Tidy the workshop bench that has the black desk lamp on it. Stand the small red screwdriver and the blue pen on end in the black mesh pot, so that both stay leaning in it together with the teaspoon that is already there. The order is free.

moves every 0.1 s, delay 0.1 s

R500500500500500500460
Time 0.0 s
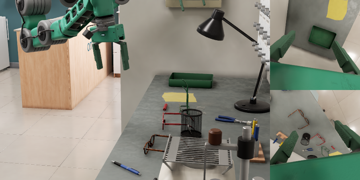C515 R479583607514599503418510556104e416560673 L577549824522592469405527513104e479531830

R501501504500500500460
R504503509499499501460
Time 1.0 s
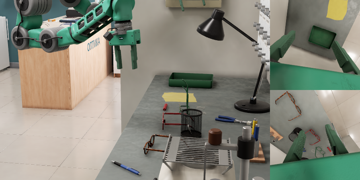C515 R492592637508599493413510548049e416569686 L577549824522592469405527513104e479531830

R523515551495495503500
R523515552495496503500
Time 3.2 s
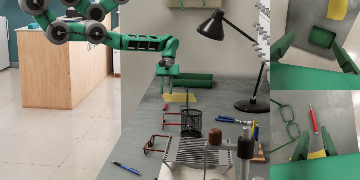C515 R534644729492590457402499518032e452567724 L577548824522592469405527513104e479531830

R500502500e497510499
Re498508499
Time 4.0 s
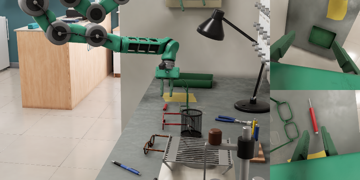C515 R534647729492590457402500517032e452570725 L577549824522592469405527513104e479531830

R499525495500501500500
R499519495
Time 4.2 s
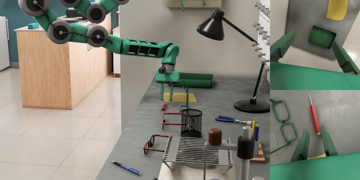C515 R534653728492590457402500518032e453570725 L577548824522592469405527513104e479531830

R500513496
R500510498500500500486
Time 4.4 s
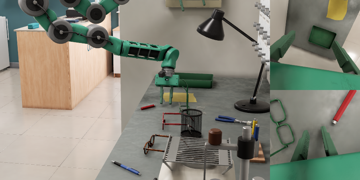C515 R534656727492590457402500519032e454571725 L577549824522592469405527513104e479531830

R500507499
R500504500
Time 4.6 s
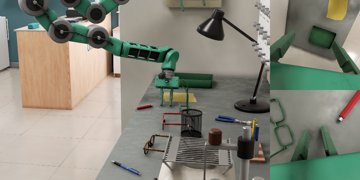C515 R534658727491590457402500519031e454571724 L577549824522592469405527513104e479531830

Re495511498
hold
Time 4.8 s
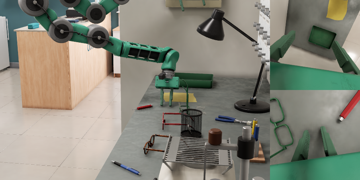C515 R534658727492590457402500519028e455571725 L577549824522592469405527513104e479531830

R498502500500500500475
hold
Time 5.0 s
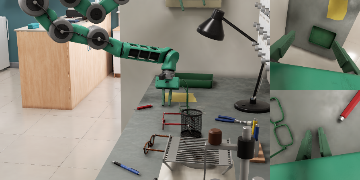C515 R534658727492590457402500519016e454573724 L577548824522592469405527513104e479531830

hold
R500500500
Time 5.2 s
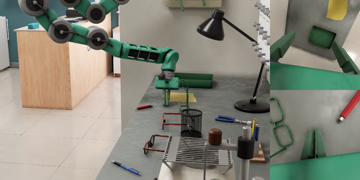C515 R534659727492590457402500519001e454573724 L577549824522592469405527513104e479531830

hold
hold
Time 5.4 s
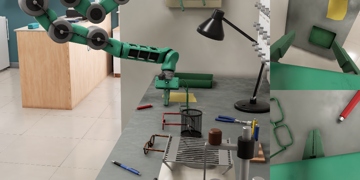C515 R534659727492590457402500519000e454573724 L577548824522592469405527513104e479531830

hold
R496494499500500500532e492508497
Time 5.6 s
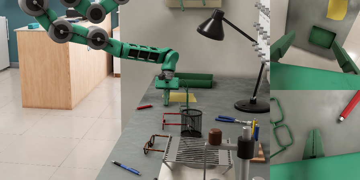C515 R534659727492590457402500519000e454573724 L577548824522592469405527513104e479531830

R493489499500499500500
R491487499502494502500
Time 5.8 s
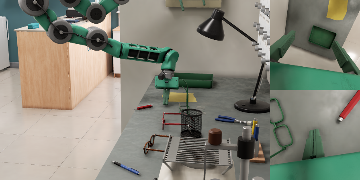C515 R533657727492590457402500519000e453574724 L577548824522592469405527513104e479531830

R492490499503489505500
R494492499504485507500
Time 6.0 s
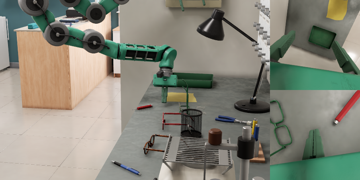C515 R531655726493591458401498514000e450577723 L577549824522592469405527513104e479531830

R496494500504483507500
R496495500505482507500
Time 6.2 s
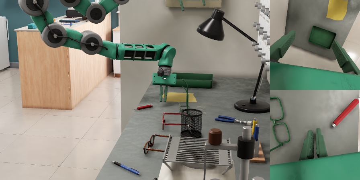C515 R530653726493591460400493503012e447578722 L577548824522592468405527513104e479531830

R496496500505482508500
R496496500505482508500
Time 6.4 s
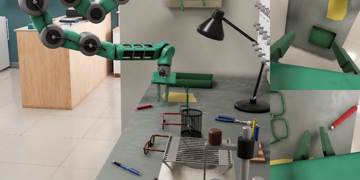C515 R529653726493592462401489490030e446579721 L577548824522592468405527513104e479531830

R496496501505481508500
R495496500505481508500
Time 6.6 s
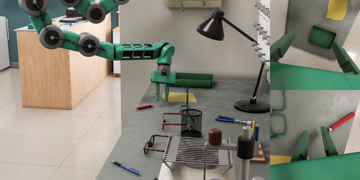C515 R529652726493593464404484477032e445580720 L577548824522592468405527513104e479531830

R495496500505482507500
R496496500505482507500
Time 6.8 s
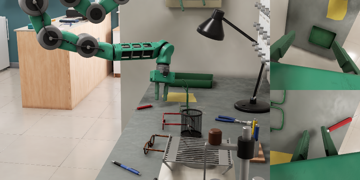C515 R528651726493594467409480464032e443581719 L577549824522592468405527513104e479531830

R496495500505482507500
R495496500505482508500
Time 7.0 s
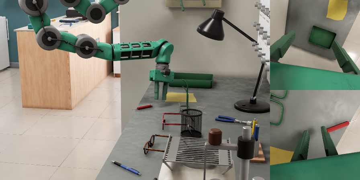C515 R527650727492595469415478453032e442581718 L577548824522592468405527513104e479531830

R495496500505482508500
R494496500505481508500
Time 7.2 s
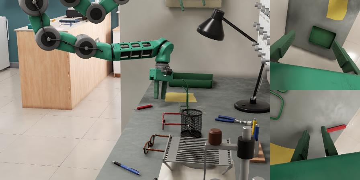C515 R526649727491595471423475442032e441582718 L577548824522592468405527513104e479531830

R495496500505481508500
R495496499505482507500
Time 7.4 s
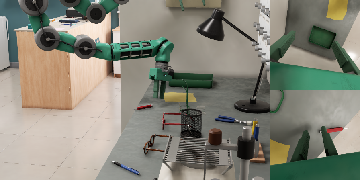C515 R525648727490596473432474431032e441582717 L577548824522592469405527513104e479531830

R495497499505482507500
R494497499505482508500
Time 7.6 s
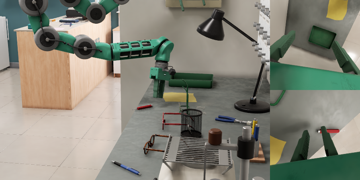C515 R524648726488596475443473423032e441582717 L577548824522592469405527513104e479531830

R493497499505482508500
R494495499505482508500e500502498
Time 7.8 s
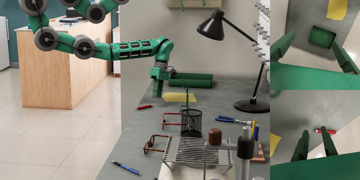C515 R523647726486596477454473415032e440582716 L577549824522592469405527513104e479531830

R494496499505481507500
R494497499505481508500
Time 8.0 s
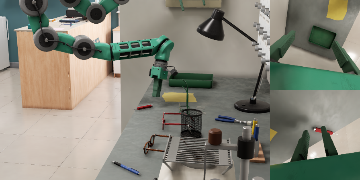C515 R522646726484596478467474409032e440582716 L577549824522592469405527513104e479531830

R494497499505482508500
R493497499505482508500
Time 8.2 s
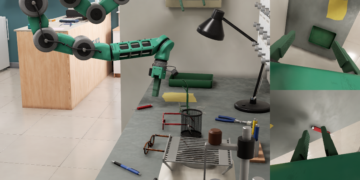C515 R520646726482596479480476405032e440583715 L577548824522592468405527513104e479531830

R493497499505482507500
R493497498505481508500
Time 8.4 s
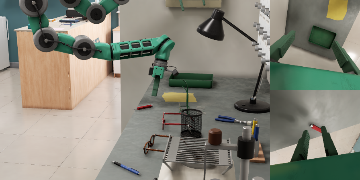C515 R519645726480596480493479403032e440582715 L577548824522592469405527513104e479531830

R493497498505481508500
R494497498505482508500
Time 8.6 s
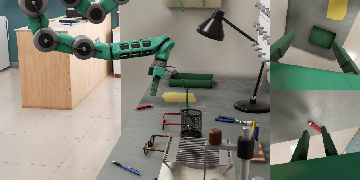C515 R518644725477595481507482402032e440582715 L577549824522592469405527513104e479531830

R493498498505482507500
R493498497505482507500
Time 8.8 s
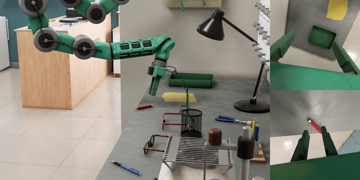C515 R516644725474595481520486403032e441582715 L577549824522592469405527513104e479531830

R493497498505482508500
R494498498505483508500
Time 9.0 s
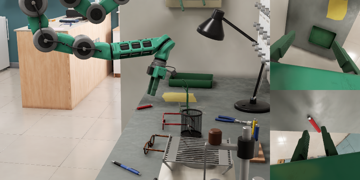C515 R515643724473594481533491406032e440582714 L577549824522592469405527513104e479531830

R495498498505484507500
R496499498503488505500e500495500
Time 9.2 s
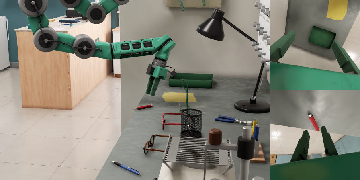C515 R514643724470593481544496410032e441581714 L577548824522592469405527513104e479531830

R497499499502492503500e500495500
R498499500
